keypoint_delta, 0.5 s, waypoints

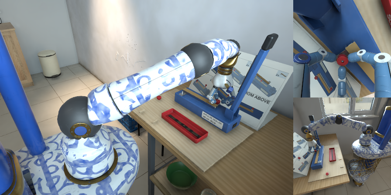R 326 511 762, -1 100 0, -86 -1 51, 28, tips 0 -22 133, 19 11 132, -19 11 132. Base. Camera 1355, 0 54 84, 100 1 0

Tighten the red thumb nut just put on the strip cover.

R500500500480500512521500488t500507497i491496496m508495496 B500500500
